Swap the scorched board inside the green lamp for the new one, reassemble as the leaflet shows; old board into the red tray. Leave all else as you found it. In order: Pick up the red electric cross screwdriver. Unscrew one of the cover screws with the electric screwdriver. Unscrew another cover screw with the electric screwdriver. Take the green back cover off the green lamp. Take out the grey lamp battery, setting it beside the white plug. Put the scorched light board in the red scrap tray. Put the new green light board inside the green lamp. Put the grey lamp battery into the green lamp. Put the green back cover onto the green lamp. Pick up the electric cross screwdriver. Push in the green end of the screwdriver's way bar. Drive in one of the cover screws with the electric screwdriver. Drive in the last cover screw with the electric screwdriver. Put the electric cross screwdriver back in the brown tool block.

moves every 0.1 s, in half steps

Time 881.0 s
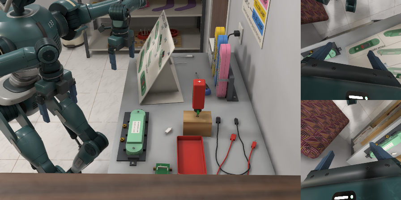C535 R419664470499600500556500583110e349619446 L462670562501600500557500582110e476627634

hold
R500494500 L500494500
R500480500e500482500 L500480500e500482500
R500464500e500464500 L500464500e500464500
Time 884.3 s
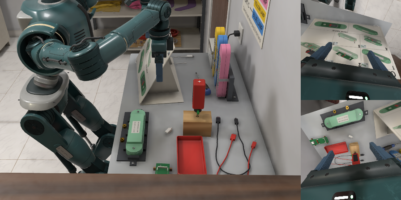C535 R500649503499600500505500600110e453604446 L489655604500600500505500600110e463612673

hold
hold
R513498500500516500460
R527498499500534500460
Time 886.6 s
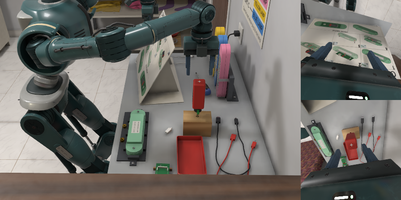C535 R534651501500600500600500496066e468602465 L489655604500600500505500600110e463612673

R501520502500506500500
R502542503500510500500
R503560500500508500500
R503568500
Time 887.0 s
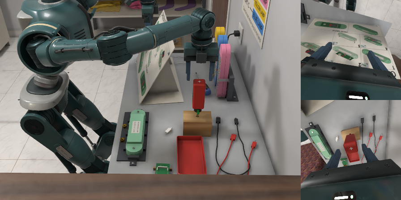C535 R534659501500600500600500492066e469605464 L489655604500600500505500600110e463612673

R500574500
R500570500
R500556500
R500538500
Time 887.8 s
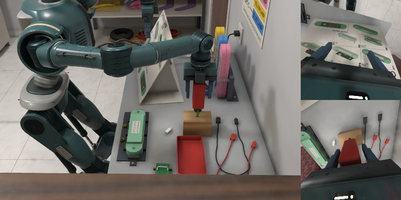C535 R534676501500600500600500491066e470613463 L489655604500600500505500600110e463612673

R500500500500500500460
R500500500500500500460
R500500500500500500460
R500500500500500500460
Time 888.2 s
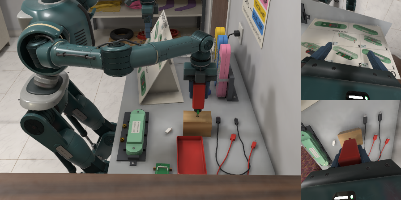C535 R534676501500600500600500491042e470613463 L489655604500600500505500600110e463612673

R500498500500500500490
R500498500500500500490
R500498500500500500490
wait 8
R500486500
R498472501
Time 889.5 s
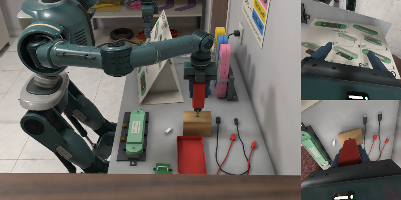C535 R534674501500600500600500491042e470613463 L489655604500600500505500600110e463612673

R498452501
R498436501
R499422498e492462506
R493420501e488456504
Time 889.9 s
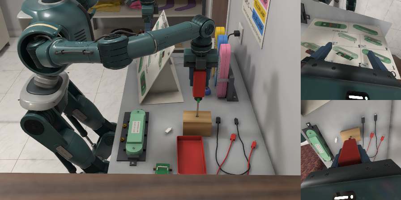C535 R534660501500600500600500491042e469607463 L489655604500600500505500600110e463612673

R459446512e477470480
R419476523e465484456
R397494528e460490450
R394496530500500500500e460488455
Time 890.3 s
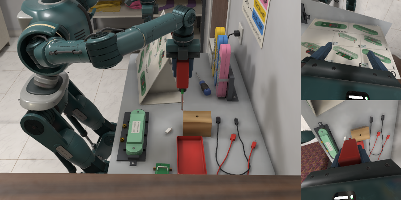C535 R517655506500600500600500491042e463602456 L489655604500600500505500600110e463612673

R392504532e465494462
R394510530e470496468
R394518530e473498473
R397524531e478500479
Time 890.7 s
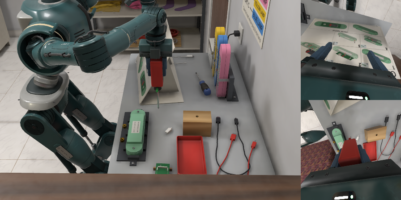C535 R498657512501600500600499492042e456601449 L489655604500600500505500600110e463612673

R403528528e485504484
R415524524e490500490
R435518518e495498497
R456512512
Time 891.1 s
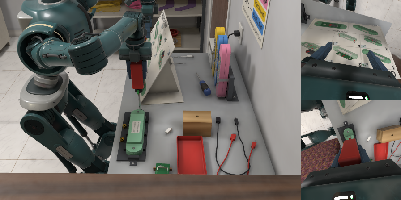C535 R479663518500600500600500491042e453601447 L489655604500600500505500600110e463612673

R478506507
hold
hold
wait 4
R500500500
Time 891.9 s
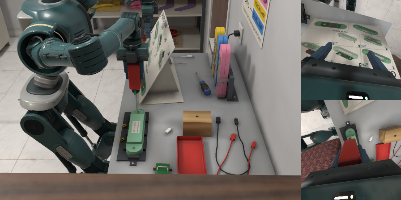C535 R477663518500600500600500491042e453601447 L489655604500600500505500600110e463612673

hold
hold
hold
R501506514
R502514529
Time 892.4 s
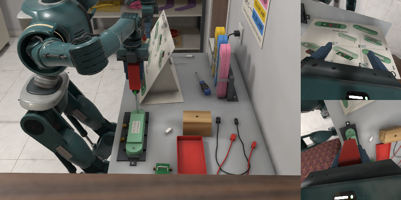C535 R477664519500600500600500491042e454601448 L489655604500600500505500600110e463612673

R502516529
R501514517
R501514507
R501514502
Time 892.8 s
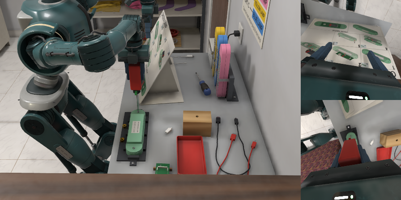C535 R477668524500600500600500491042e458602452 L489655604500600500505500600110e463612673

R500518500
R500522500
R500522500
hold
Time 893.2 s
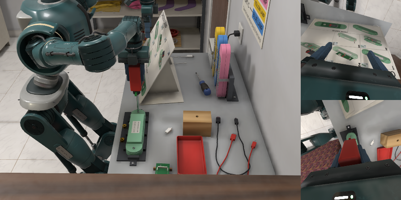C535 R477669524500600499600500491042e459602452 L489655605501600500505500600110e463612673

hold
hold
hold
hold
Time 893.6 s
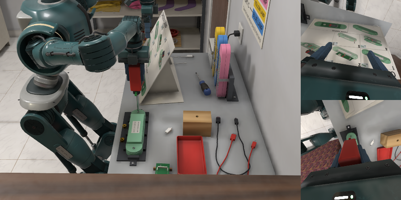C535 R477669524500600499600500491042e459602452 L489655605501600500505500600110e463612673

hold
hold
hold
hold
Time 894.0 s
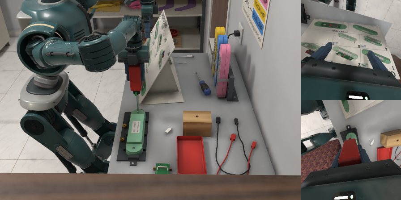C535 R477669524500600499600500491042e459602452 L489655605501600500505500600110e463612673

hold
hold
hold
hold
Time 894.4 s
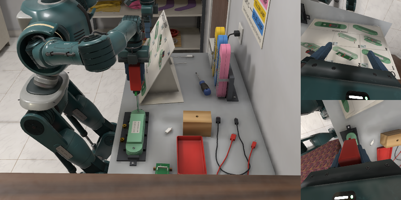C535 R477668524500600499600500491042e459602452 L489655605501600500505500600110e463612673

hold
hold
hold
hold
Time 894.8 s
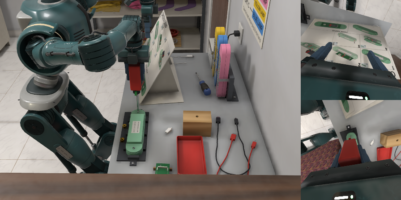C535 R477668524500600499600500491042e459602452 L489655605501600500505500600110e463612673

hold
hold
hold
hold
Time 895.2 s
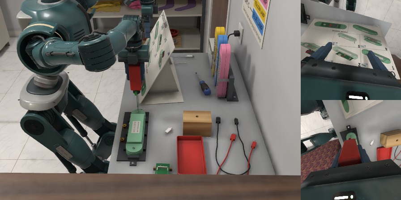C535 R477668524500600499600500491042e459602452 L489655605501600500505500600110e463612673

hold
hold
hold
hold
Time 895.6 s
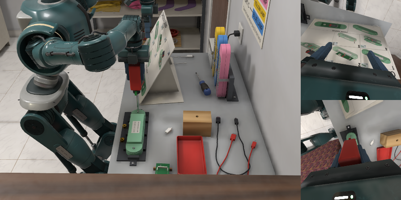C535 R477668524500600499600500491042e459602452 L489655605501600500505500600110e463612673

hold
hold
hold
hold
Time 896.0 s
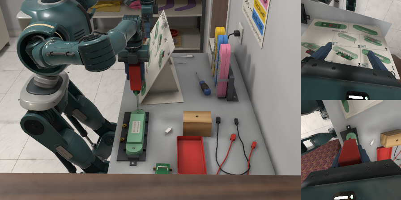C535 R477668524500600499600500491042e459602452 L489655605501600500505500600110e463612673

hold
R500512497
R500496497
R502480499
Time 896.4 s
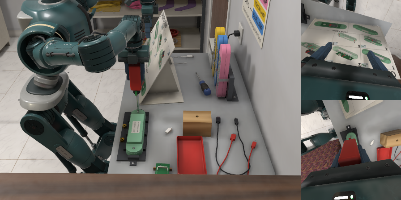C535 R477668524500600500600500491042e458602452 L489655604500600500505500600110e463613673

R500466497e489480496
R498474478e478488482
R498490456e466502466
R497500431
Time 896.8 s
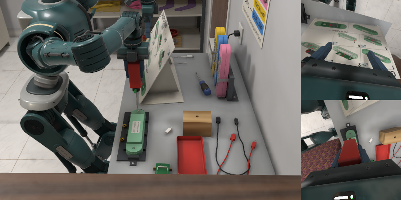C535 R477663519500600500600500491042e454601448 L489655605500600500505500600110e463612673

R497500416
R497498406
R497498403
R496500401
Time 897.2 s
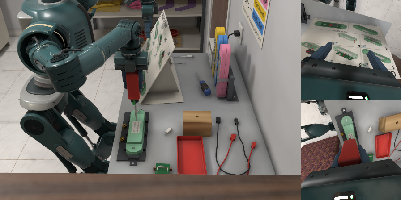C535 R476663500500600501600500491042e438608435 L489655604500600500505500600110e463612673

R496500401
R496500401
R497498406
R497498413
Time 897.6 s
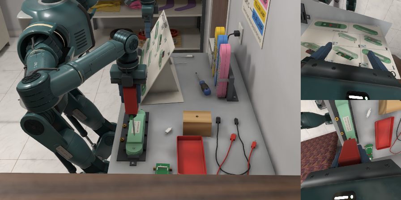C535 R475664479500600501600500491042e421617427 L489655604500600500505500600110e463612673

R499498424
R499498444
R499498463
R499498480
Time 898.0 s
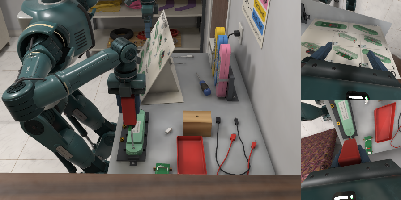C535 R475664466500600500600500491042e412621426 L489655604500600500505500600110e463612673

R501498494
hold
hold
hold
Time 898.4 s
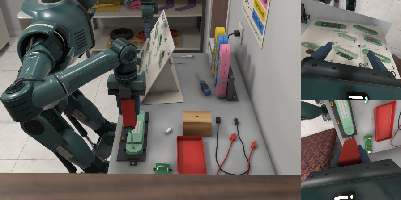C535 R475663465500600500600500491042e412621426 L489655604500600500505500600110e463612673

R500506516
R501514530
R501516530
R501516520
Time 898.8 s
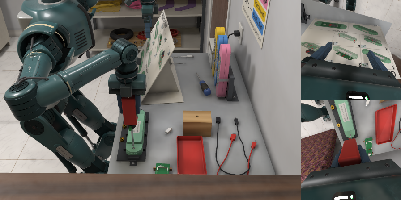C535 R475666470500600500600500492042e415620426 L489655604500600500505500600110e463612673

R501516507
R501516502
R500518500
R498522501
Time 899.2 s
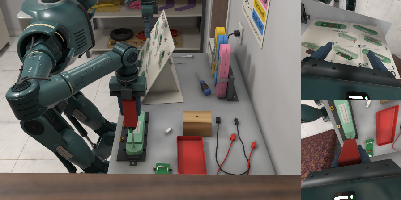C535 R475669471500600499600500491042e415620426 L489655605501600500505500600110e463612673

R500524500
hold
hold
hold
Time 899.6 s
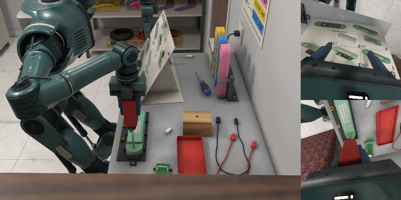C535 R475669471500600499600500491042e416620426 L489655605501600500505500600110e463612673

hold
hold
hold
hold
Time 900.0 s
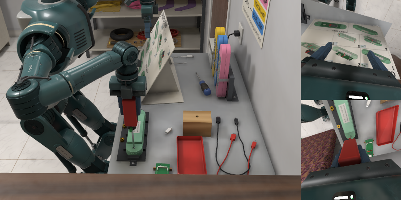C535 R475668471500600499600500491042e416620426 L489655605501600500505500600110e463612673

hold
hold
hold
hold
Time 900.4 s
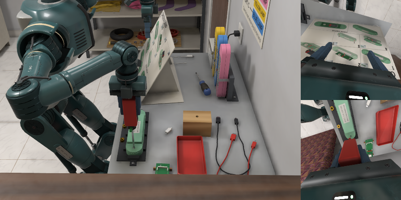C535 R475668471500600499600500491042e416620426 L489655605501600500505500600110e463612673

hold
hold
hold
hold
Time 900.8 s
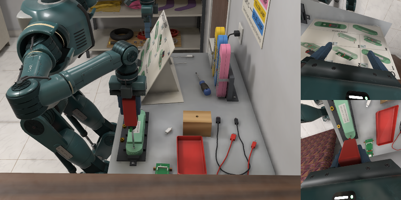C535 R475668471500600499600500491042e416620426 L489655605501600500505500600110e463612673

hold
hold
hold
hold
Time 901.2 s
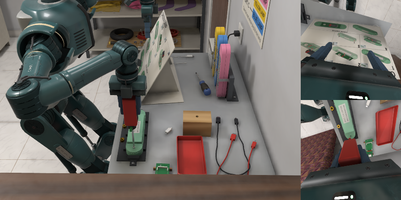C535 R475668471500600499600500491042e416620426 L489655605501600500505500600110e463612673

hold
hold
hold
hold
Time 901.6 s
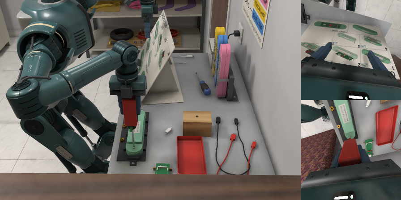C535 R475668471500600499600500491042e416620426 L489655605501600500505500600110e463612673

hold
hold
hold
hold
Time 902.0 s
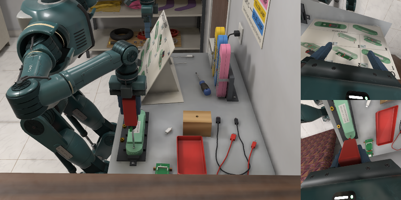C535 R475668471500600499600500491042e416620426 L489655605501600500505500600110e463612673

hold
R499514498 L497506477500510500460
R499496498 L491514453500520500460
R499482498 L483520430500530500460
